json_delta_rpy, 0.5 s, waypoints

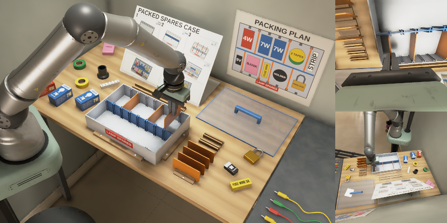R 546 -129 104, 0 0 -100, -36 93 0, 2. Base. Camera -4 -884 1016, 41 59 -70, 83 -56 1

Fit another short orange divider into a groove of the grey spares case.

{"arm": {"position": {"x": 0.2, "y": 0.1, "z": -50.0}, "grip": 0.00}}
